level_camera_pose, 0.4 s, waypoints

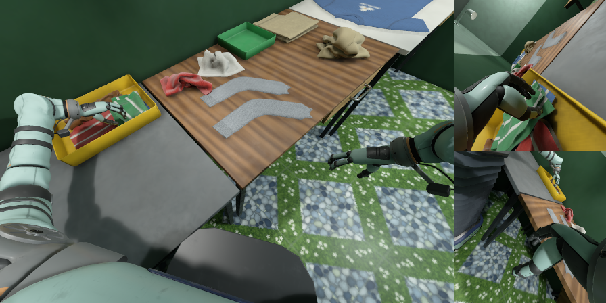R 314 445 187, 1 100 0, -92 1 38, 61, tips 13 3 105, 18 77 106, 4 77 105. L -429 459 420, 29 94 18, -80 34 -50, 26, tips 13 -20 104, 17 -59 105, 3 -59 105. Base. Head 14 49. Camera 1287, -4 86 50, 100 5 0
R579611297501600500408501538061t500500500i500500500m500500500 L393615355529594518420534450026t500500500i500500500m500500500 B500500500 E500500

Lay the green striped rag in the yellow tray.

Ri500499500 L389613353528594518421533448026 E499500
